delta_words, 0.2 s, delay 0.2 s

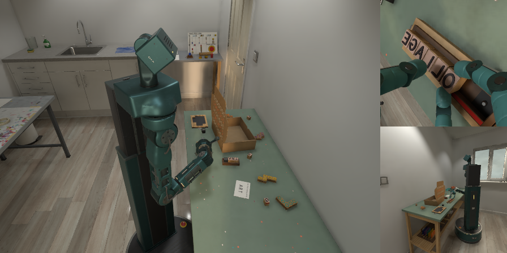R 74 878 1060, 3 72 69, 5 69 -72, 33, tips 0 -30 152, 20 11 156, -19 11 156. Base. Camera 929, 0 55 83, 100 1 0

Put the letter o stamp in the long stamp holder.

R right 0 open 10t500500500i507504499m493504499
